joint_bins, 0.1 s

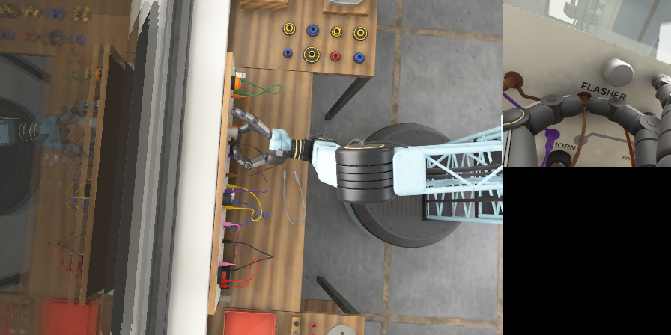R joints -7 86 -12 100 10 -96 88, 842 -70 175, 100 -7 5, -8 -96 27, 4, tips 0 -17 159, 30 94 177, 0 10 161, -30 94 176. Torso joints 801. Base. Camera 792 120 1467, 0 -9 -100, -100 -3 1

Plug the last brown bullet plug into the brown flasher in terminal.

128 128 128 129 128 127 128 0 128 124 130 128 128 128 128 133 130 128 128 128 128 128 128 128
